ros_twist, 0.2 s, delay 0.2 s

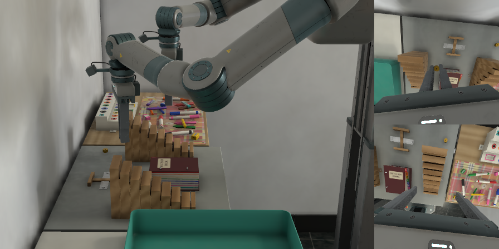R 516 -216 213, 0 0 -100, -1 -100 0, 128. L 637 94 186, 0 0 -100, 24 -97 0, 17. Base. Camera 477 1567 760, -1 -94 -34, -100 1 1

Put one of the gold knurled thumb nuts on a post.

right_twist: {linear: {x: 0.000, y: 0.000, z: 0.000}, angular: {x: 0.00, y: 0.00, z: 0.00}}
right_gripper: {position: 0.128}
left_twist: {linear: {x: -0.151, y: -0.068, z: -0.032}, angular: {x: -0.03, y: 0.01, z: 1.13}}
left_gripper: {position: 0.011}
cmd_vel: {linear: {x: 0.000, y: 0.000}, angular: {z: 0.00}}
